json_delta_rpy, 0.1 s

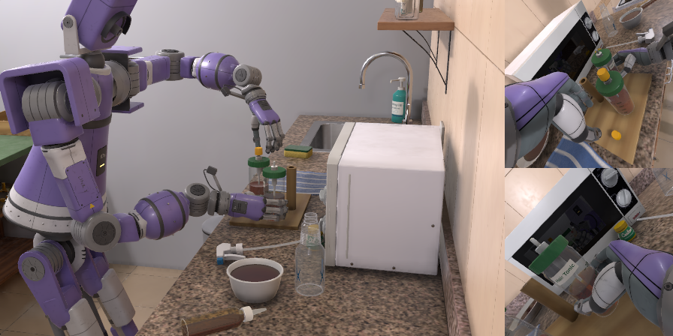R 472 160 60, 59 78 -21, 80 -60 1, 48, tips 16 10 125, 21 73 125, 4 74 125, -13 77 122. L 401 335 168, 0 -1 -100, -73 68 0, 42, tips 15 -19 125, 21 -75 125, 4 -75 125, -12 -76 122. Base. Camera 763 -1443 646, -21 93 -29, 98 21 -1

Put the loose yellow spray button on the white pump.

{"right": {"grip": 0.35}, "left": {"position": {"x": -0.2, "y": 0.4, "z": -22.8}, "rotation": {"roll": 0.0, "pitch": -0.2, "yaw": 4.4}}}
